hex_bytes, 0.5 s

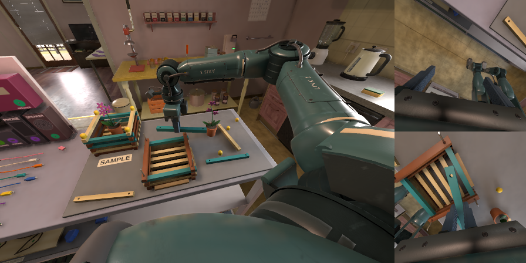R -79 343 391, 1 100 -1, 6 1 100, 15. L -445 323 -41, 0 100 -1, 86 0 52, 110. Base. Head -31 43. Camera 513, 0 68 73, 100 0 0

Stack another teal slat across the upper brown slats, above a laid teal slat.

B838B08297F07F74B3FFF800800800800800800000800800800800800
